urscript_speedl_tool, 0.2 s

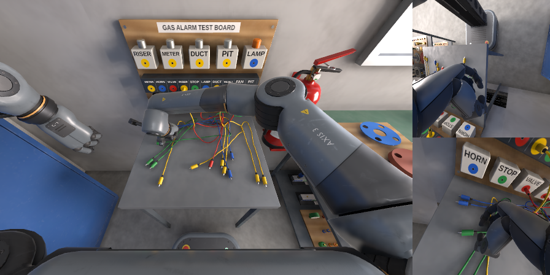R -189 500 404, -24 97 -6, 32 14 94, 7, tips 18 30 107, 25 63 109, 6 44 75, -13 40 67. L -372 327 279, -30 72 62, -63 -64 44, 7, tips 17 -30 107, 25 -63 108, 6 -44 75, -13 -40 67. Base. Head 0 50. Camera 1282, 0 76 65, 100 0 0

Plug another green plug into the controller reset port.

speedl(in_tool([0.018, -0.010, 0.025, -0.26, 0.15, -0.39]), a=5) # right
rq_move(237) # right
set_thumb([0.000, 0.000, 0.000]) # right
set_index([0.000, 0.000, 0.000]) # right
set_middle([0.000, 0.000, 0.000]) # right
set_ring([0.000, 0.000, 0.000]) # right
speedl(in_tool([0.000, 0.000, 0.000, 0.00, 0.00, 0.00]), a=5) # left
rq_move(237) # left
set_thumb([0.000, 0.000, 0.000]) # left
set_index([0.000, 0.000, 0.000]) # left
set_middle([0.000, 0.000, 0.000]) # left
set_ring([0.000, 0.000, 0.000]) # left
set_base([0.000, 0.000, 0.00])
set_head([0.00, 0.00])
